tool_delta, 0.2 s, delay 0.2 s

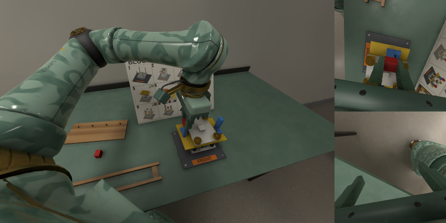R 439 249 -8, 0 100 1, -52 1 -85, 110. L 62 281 226, -1 100 0, -23 0 97, 23. Base. Head 29 46. Camera 446, 0 72 70, 100 0 0

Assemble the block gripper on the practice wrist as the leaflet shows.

R500500500 L500499513500500500477 B500500500 E500500
